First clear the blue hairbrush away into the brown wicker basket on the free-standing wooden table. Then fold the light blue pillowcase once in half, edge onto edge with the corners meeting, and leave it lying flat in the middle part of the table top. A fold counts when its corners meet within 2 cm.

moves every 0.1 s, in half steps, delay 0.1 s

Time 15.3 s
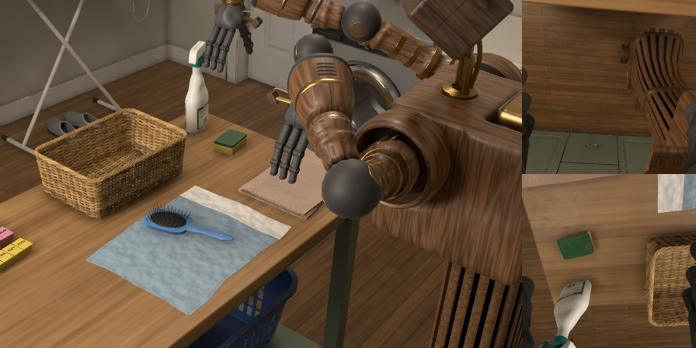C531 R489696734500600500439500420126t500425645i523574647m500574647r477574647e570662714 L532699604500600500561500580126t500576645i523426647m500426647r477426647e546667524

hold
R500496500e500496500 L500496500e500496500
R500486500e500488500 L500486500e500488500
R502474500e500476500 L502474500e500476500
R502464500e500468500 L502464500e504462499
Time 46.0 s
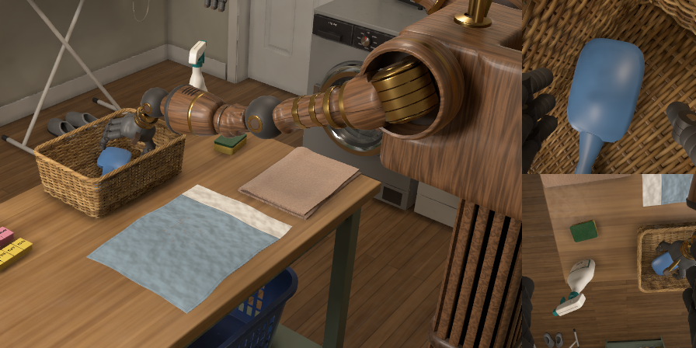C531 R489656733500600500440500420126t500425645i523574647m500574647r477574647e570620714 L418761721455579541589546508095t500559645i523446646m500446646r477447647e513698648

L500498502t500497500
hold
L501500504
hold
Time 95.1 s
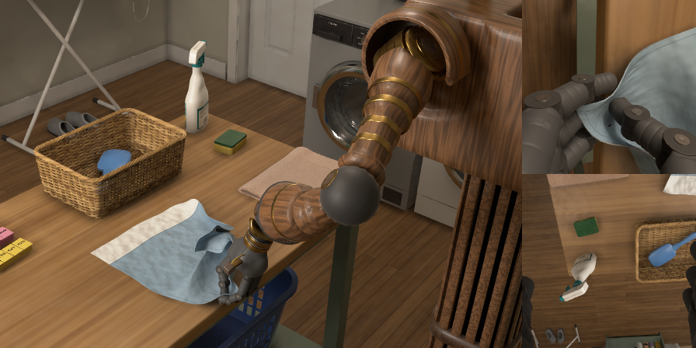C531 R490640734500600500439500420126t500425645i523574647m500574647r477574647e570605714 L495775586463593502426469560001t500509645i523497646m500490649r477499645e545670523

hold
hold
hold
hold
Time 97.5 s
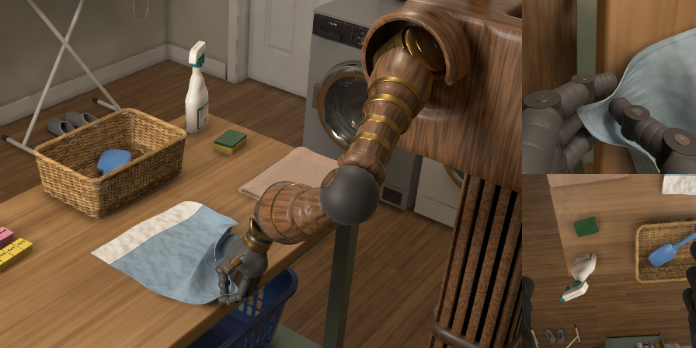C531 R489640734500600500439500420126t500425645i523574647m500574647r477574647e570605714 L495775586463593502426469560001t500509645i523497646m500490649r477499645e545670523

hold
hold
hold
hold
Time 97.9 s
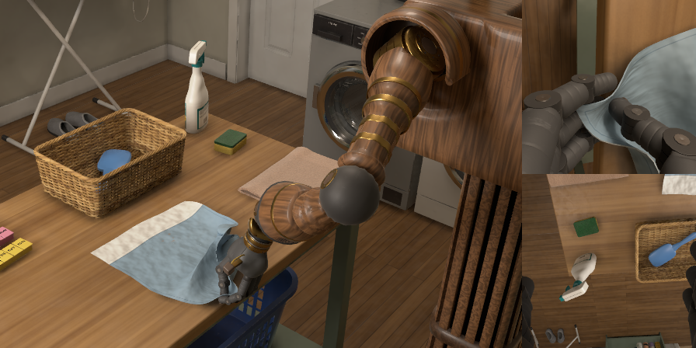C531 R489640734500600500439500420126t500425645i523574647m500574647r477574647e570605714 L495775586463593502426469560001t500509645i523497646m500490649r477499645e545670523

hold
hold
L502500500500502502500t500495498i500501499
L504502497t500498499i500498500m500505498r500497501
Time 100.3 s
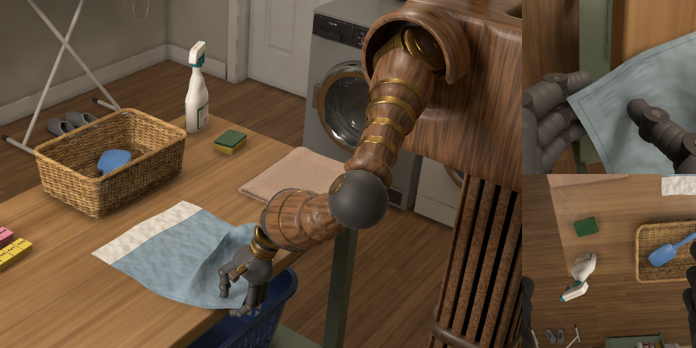C531 R489640734500600500439500420126t500425645i523574647m500574647r477574647e570605714 L498778584462593503427469561030t500525645i523477646m500477646r477478646e549671522

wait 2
L502500500t500508500i500492500m500492500r500492500
L504500497t500516500i500483500m500483500r500483500
L504500497t500524500i500476500m500476500r500476500
L504502497t500524500i500476500m500476500r500476500
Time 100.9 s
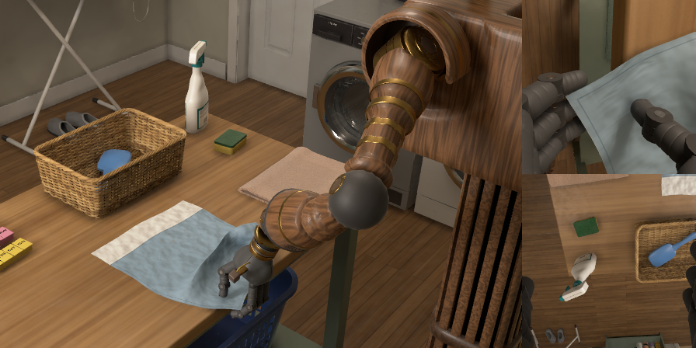C531 R489640734500600500439500420126t500425645i523574647m500574647r477574647e570605714 L498778584463593503427469561042t500530645i523471646m500471647r477471646e549671522

L504502497i500484500
L504498497500498498500
L500482502497496494500
L497464507494494491500m500499500
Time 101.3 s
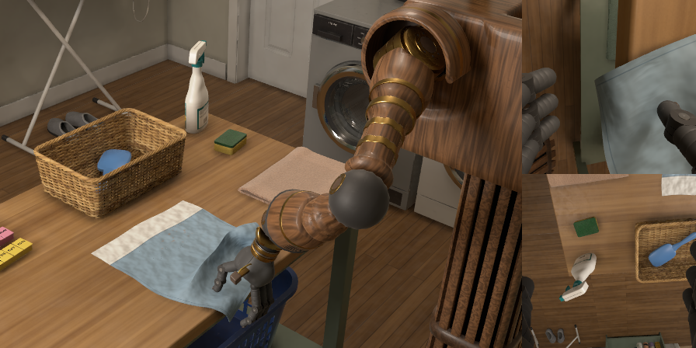C531 R490640734500600500439500420126t500425645i523574647m500574647r477574647e570605714 L499779583463593502426469560087t500552645i523448647m500448647r477448647e549670522

L492458514492490489500
L485460519494488489500
L471458531498482486500
L461456541499476484500
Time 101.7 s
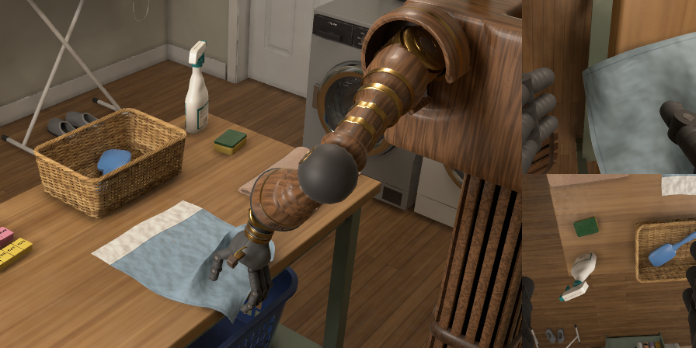C531 R489640734500600500439500420126t500425645i523574647m500574647r477574647e570605714 L497771586470595496420477556089t500554645i523447647m500447647r477447646e533659526

L461462543504474485500
L463468541504476487500
L459474546502478487500
L454484553504476489500
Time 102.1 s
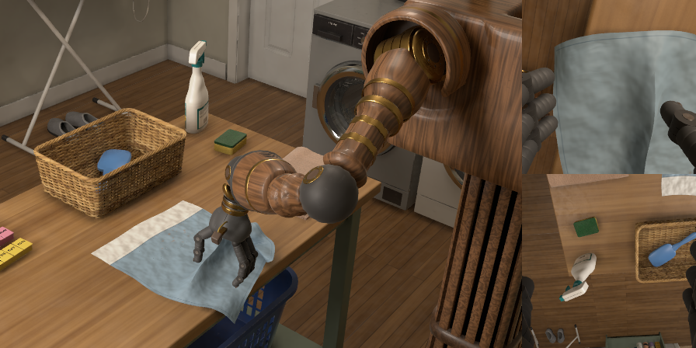C531 R490640733500600500439500420126t500425645i523574647m500574647r477574647e570605714 L489762595482598493409487540090t500554645i523447647m500447647r477447646e538675529

L451490557505474493500
L442498565505472495500
L436506574505468495500
L433510581505466495500
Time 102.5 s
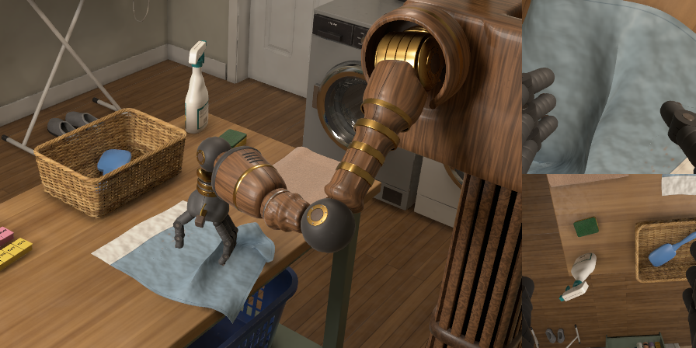C531 R489640734500600500439500420126t500425645i523574647m500574647r477574647e570605714 L478760608491599494402493521090t500554645i523447647m500447647r477447646e540702548

L433510581505466495500
L433512579507466495500
L435514578508466497500
L446520564506472497500
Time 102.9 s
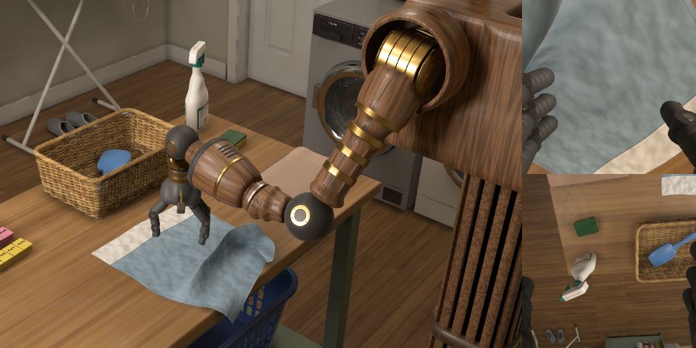C531 R489640734500600500439500420126t500425645i523574647m500574647r477574647e570605714 L463763626498600497400498495090t500554645i523447647m500447647r477447646e533716578

L463530543504478497500
L478540524
L488544512500496502500
L495544505
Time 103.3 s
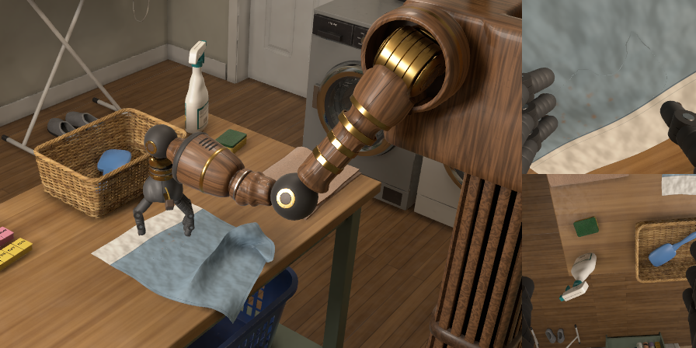C531 R489640734500600500439500420126t500425645i523574647m500574647r477574647e570605714 L454769637501600500402501478090t500554645i523447647m500447647r477447646e528716594

L498542500
L500528498
hold
hold
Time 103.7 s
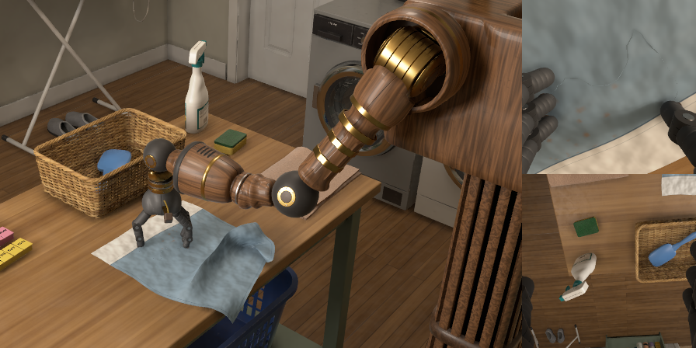C531 R489640734500600500439500420126t500425645i523574647m500574647r477574647e570605714 L453778638501600500402501478090t500554645i523447646m500447647r477447646e528716597

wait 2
L500504500
L500506500t500501500
Lm500501500
L502508500
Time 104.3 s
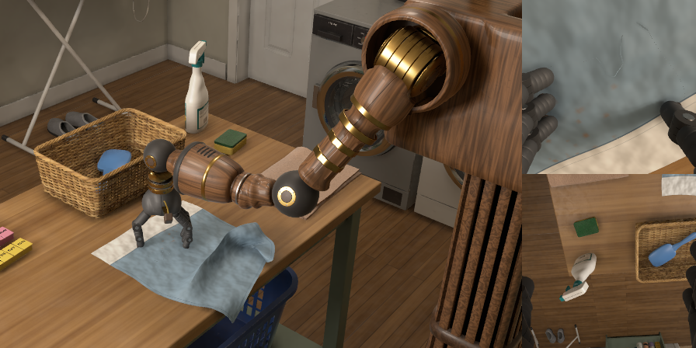C531 R490640734500600500439500420126t500425645i523574647m500574647r477574647e570605714 L453778638501600500402501478090t500554645i523447646m500446647r477447646e528716597

L499508508
L498510521
R498500500 L496510533500498502500t500501500
L497510539
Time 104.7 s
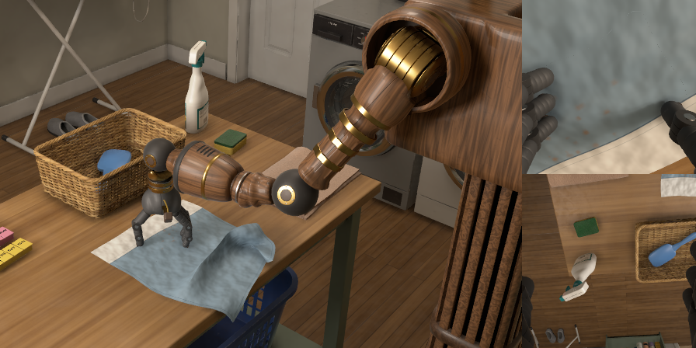C531 R490640733500600500439500420126t500425645i523574647m500574647r477574647e570605714 L453778639501600500402501478091t500555645i523447646m500446646r477447646e528716599

L495510543500498500500i500500501
L494508548
L494508548500498502500m500502501
L494510548r500501501
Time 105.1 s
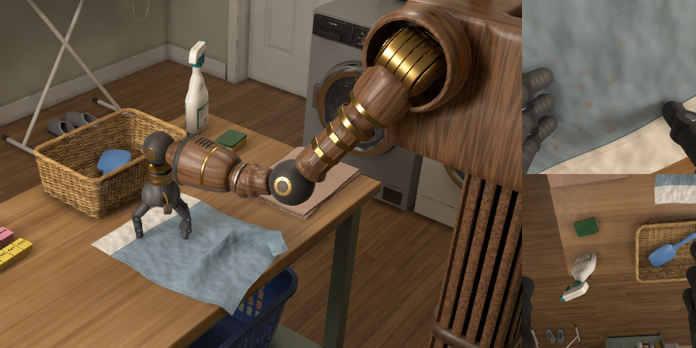C531 R490640734500600500439500420126t500425645i523574647m500574647r477574647e570605714 L452778648501600500403501477091t500555645i523446647m500446646r477447646e526715607

L494508546500498502500
L495508543
L497508539500498502500i500501500
L496508533t500499500
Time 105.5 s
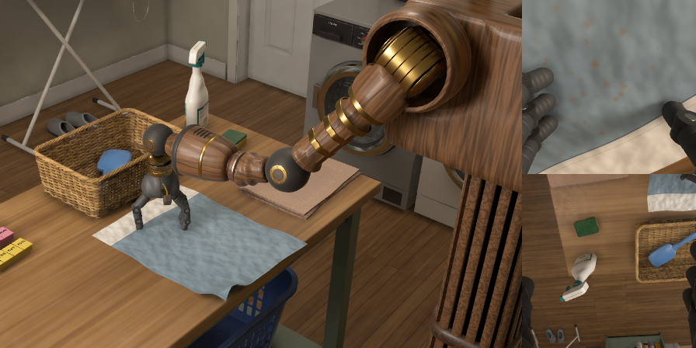C531 R490640733500600500439500420126t500425645i523574647m500574647r477574647e570605714 L450778658501600500403501476091t500555645i523447647m500447647r477447647e524712616

L496508523500498502500
L500508510
Lm500502500
hold
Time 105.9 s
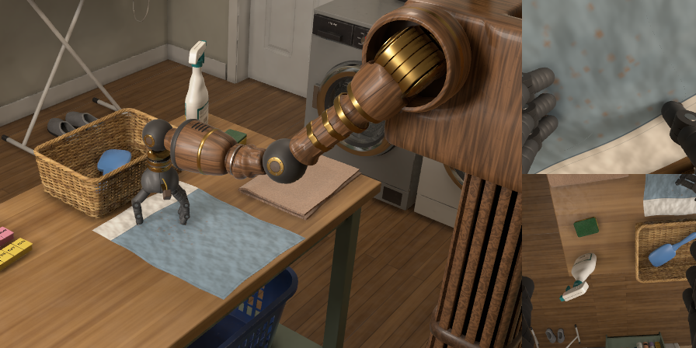C531 R490640734500600500439500420126t500425645i523574647m500574647r477574647e570605714 L450778662501600500403501476090t500555645i523447647m500447647r477447647e523710620

L498500500500500500500t500499501
L502486500
L505470495498498502500t500498501i500501500m500502500r500501500
L518460475499504506500t500490500i500510500m500509500r500509500
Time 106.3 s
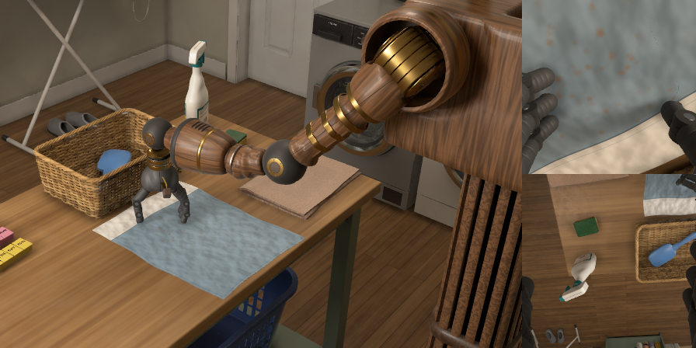C531 R489640734500600500439500420126t500425645i523574647m500574647r477574647e570605714 L450776662501600500403501476088t500554645i523448647m500448647r477448647e523710620

L536458449497516509500t500489500i500512500m500511500r500510500
L549464431497522509500t500490500m500505500r500510500
L555472419497524509500m500505500r500504500
L557484417495528509500t500505500i500501500m500501500r500500499
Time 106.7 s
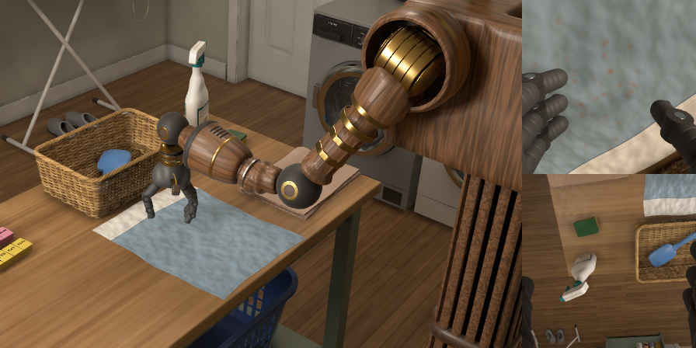C531 R490640734500600500439500420126t500425645i523574647m500574647r477574647e570605714 L458768651495600499401494487070t500545646i523458647m500457647r477458647e531718608

L555494419494530511500t500501500i500503500m500504500r500502500
L555500419494532513500t500499499i500501500m500501500r500502500
L557504419496532513500m500501500r500502500
L557506417496532513500t500496500
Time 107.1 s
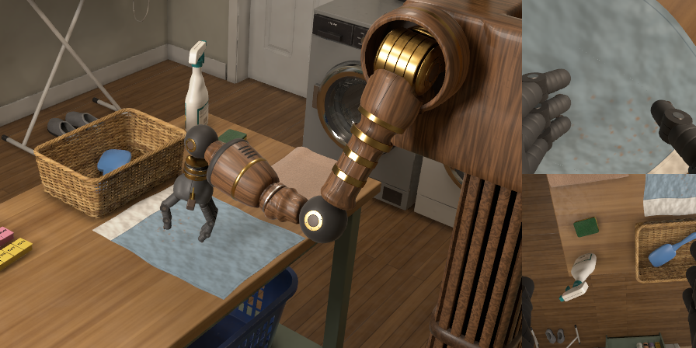C531 R489640734500600500439500420126t500425645i523574647m500574647r477574647e570605714 L470766633484599498402485511068t500545645i523460647m500460647r477459647e543722583

L555506417494532513500t500496500i500502500m500503500r500503500
L555506419494532513500t500498500i500499500m500500499r500500499
L553506422496532511500m500500499r500499500
L552506426496530511500i500499500m500499500r500499500
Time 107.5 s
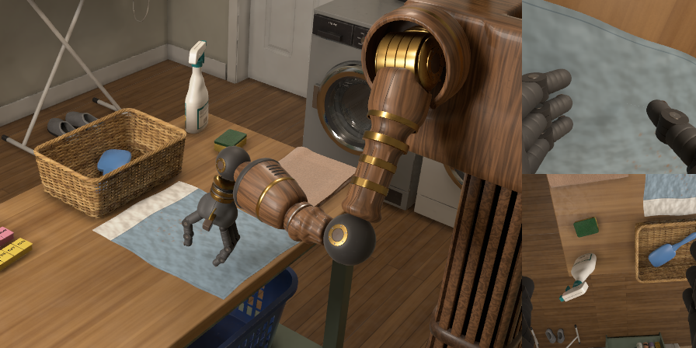C531 R490640733500600500439500420126t500425645i523574647m500574647r477574647e570605714 L482768614474596499410476535064t500542645i523460647m500461646r477461646e553713554

L547506431496526511500
L544506436496526511500
L539514444497524509500
L533524456499518506500
